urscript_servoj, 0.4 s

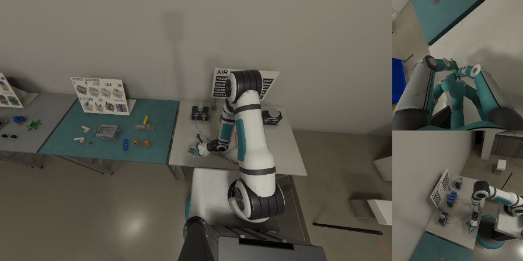R joints -12 56 132 112 49 -12, 357 247 62, 3 72 -69, 1 -69 -72, 27, tips 0 -23 145, 9 1 144, -10 -14 110, 13 -19 86, -11 0 144. Torso joints 889. Base. Camera 10 194 940, 51 4 -86, 9 -100 0
servoj([-0.2177, 0.9725, 2.3084, 1.9466, 0.8511, -0.2158])
rq_move(212)
set_thumb([0.000, -0.023, 0.145])
set_index([0.009, 0.001, 0.144])
set_middle([-0.010, -0.014, 0.110])
set_ring([0.013, -0.019, 0.086])
set_little([-0.011, 0.000, 0.144])
set_torso([0.889])
set_base([0.000, 0.000, 0.0000])

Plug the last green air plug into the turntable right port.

servoj([-0.0631, 0.8727, 2.3144, 1.9262, 0.8241, -0.1254])
rq_move(209)
set_thumb([0.000, -0.024, 0.145])
set_index([-0.003, 0.002, 0.136])
set_middle([-0.013, -0.018, 0.101])
set_ring([0.012, -0.017, 0.094])
set_little([0.003, 0.002, 0.135])
set_base([0.000, 0.000, 0.0003])
